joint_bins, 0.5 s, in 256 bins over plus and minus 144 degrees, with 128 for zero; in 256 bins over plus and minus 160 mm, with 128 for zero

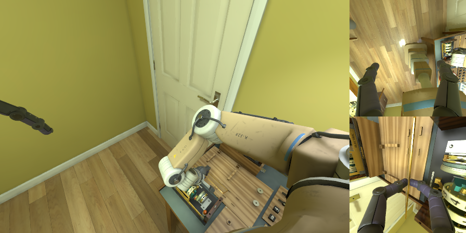R joints 71 5 -135 85 -84 -25 84, 312 -342 75, 14 -62 -77, -16 75 -64, 0, tips 0 -6 142, 0 9 143. L joints 148 3 -132 80 -68 63 -113, 400 161 530, 0 0 -100, 0 -100 0, 126, tips 0 75 146, 0 -74 147. Torso joints 667. Base. Head -30 40. Camera 90 -42 738, 66 -38 -65, -50 -87 0

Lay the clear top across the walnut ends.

131 128 126 133 128 130 131 0 128 128 128 128 128 128 128 128 128 128 128 128 128 255 128 128 128 128 128 128 128 128 128 128 128 128
